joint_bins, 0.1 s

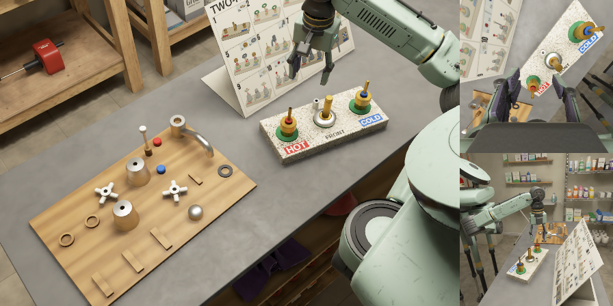R joints 92 112 -65 96 116 -111 90, 572 -281 174, 0 -1 -100, -97 -24 0, 60. Torso joints 580. Base. Camera 172 435 943, 40 -44 -80, -75 -66 -1

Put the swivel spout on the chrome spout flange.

120 130 126 127 129 131 120 128 129 128 128 128
